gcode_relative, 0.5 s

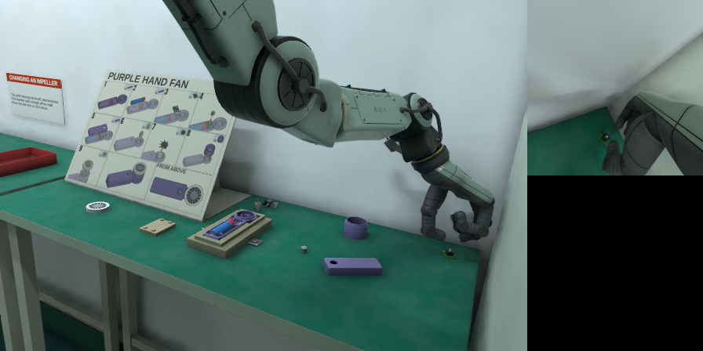R 714 -253 30, -11 -6 -99, 55 -83 0, 14, tips 22 33 129, 23 79 130, 8 53 90, -13 48 80. Camera -90 -336 368, 80 51 -30, 55 -83 5

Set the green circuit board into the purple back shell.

G91 G1 X1.6 Y-1.6 Z-6.3 A-0.3 B0.5 C-2.7 S14.5
